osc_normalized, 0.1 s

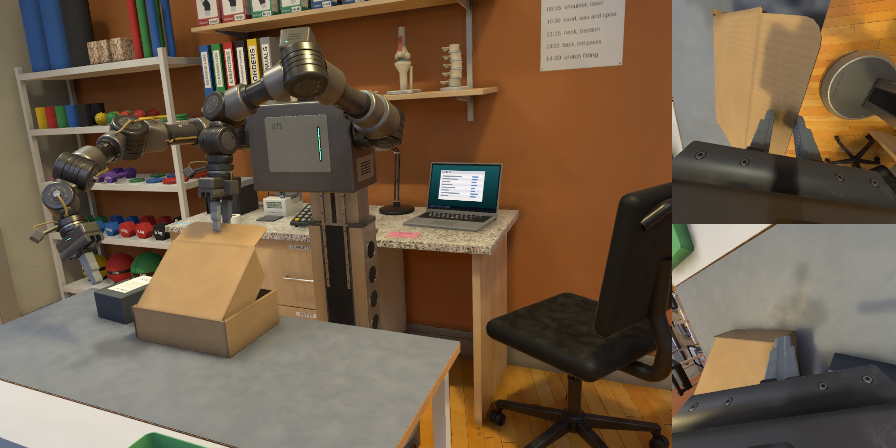R 731 -212 160, 12 50 -86, 6 -86 -50, 0. L 497 -17 236, 14 0 -99, -99 1 -14, 27. Base. Camera 1538 858 546, -86 -46 -24, -45 89 -7

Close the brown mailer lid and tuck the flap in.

[0.000, 0.105, -0.068, 0.013, 0.028, 0.000, 1.00, -0.004, 0.003, -0.009, 0.000, 0.000, 0.000, 0.53, 0.000, 0.000, 0.000]
